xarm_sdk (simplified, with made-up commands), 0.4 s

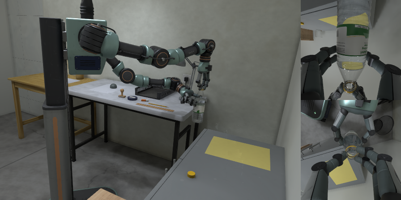R 678 -74 1045, 0 0 -100, 86 51 0, 15, tips 0 -15 145, 12 19 147, -12 14 146. L 676 -67 952, 32 -91 -26, 94 33 0, 56, tips 0 38 145, 12 -35 146, -12 -35 147. Camera 30 -1219 1342, 28 92 -29, 96 -27 5
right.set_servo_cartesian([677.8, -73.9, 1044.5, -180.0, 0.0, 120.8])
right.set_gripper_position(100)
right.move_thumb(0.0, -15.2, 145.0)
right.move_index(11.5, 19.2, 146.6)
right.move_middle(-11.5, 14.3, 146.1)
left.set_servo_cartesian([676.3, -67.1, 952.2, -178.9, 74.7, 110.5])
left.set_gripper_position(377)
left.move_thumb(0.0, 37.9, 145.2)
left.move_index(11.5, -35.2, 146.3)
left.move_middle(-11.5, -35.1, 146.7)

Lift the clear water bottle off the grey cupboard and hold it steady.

right.set_servo_cartesian([677.1, -73.5, 1044.5, -179.9, 0.0, 120.8])
right.set_gripper_position(133)
right.move_thumb(0.0, -18.6, 145.5)
right.move_index(11.5, 22.2, 146.9)
right.move_middle(-11.5, 17.3, 146.4)
left.set_servo_cartesian([676.3, -66.9, 953.0, -178.8, 74.8, 110.6])
left.set_gripper_position(259)
left.move_thumb(0.0, 16.1, 140.2)
left.move_index(11.5, -17.6, 143.2)
left.move_middle(-11.5, -17.4, 143.5)
